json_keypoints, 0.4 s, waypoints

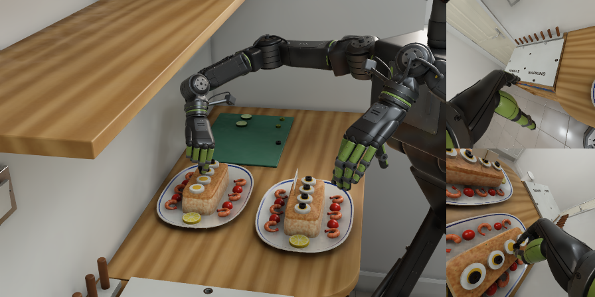R 475 -376 107, 16 -4 -99, 27 96 0, 4, tips 15 33 124, 16 60 126, 7 44 69, -10 41 61, -22 40 56. L 431 178 317, 0 0 -100, -100 0 0, 96, tips 15 12 123, 21 -106 124, 4 -106 125, -13 -107 122, -28 -104 102. Base. Camera 1171 915 858, -46 -78 -43, -85 52 -4
{"right": {"points": [456.2, -370.7, 225.3, 471.7, -387.2, 106.9, 478.0, -364.4, 106.9], "thumb": [15.3, 33.4, 124.5], "index": [16.0, 60.3, 125.9], "middle": [6.5, 43.8, 69.2], "ring": [-10.3, 41.2, 61.4], "little": [-21.8, 40.1, 55.8]}, "left": {"points": [430.7, 177.8, 437.4, 372.5, 177.6, 317.4, 488.5, 177.8, 317.3], "thumb": [15.0, 12.0, 123.1], "index": [21.1, -105.6, 124.2], "middle": [4.0, -106.2, 125.3], "ring": [-12.6, -106.9, 121.5], "little": [-28.2, -104.4, 102.2]}, "base": [0.0, 0.0, 0.000]}

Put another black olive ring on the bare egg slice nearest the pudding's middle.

{"right": {"points": [457.4, -371.3, 219.3, 473.1, -386.1, 100.8, 478.7, -366.9, 100.9], "thumb": [15.2, 37.4, 123.5], "index": [16.3, 55.4, 125.0], "middle": [6.5, 43.8, 69.3], "ring": [-10.5, 41.3, 61.3], "little": [-21.4, 40.1, 55.8]}, "left": {"points": [430.6, 177.8, 437.3, 372.6, 177.7, 317.3, 488.6, 177.8, 317.3]}, "base": [0.0, 0.1, 0.000]}
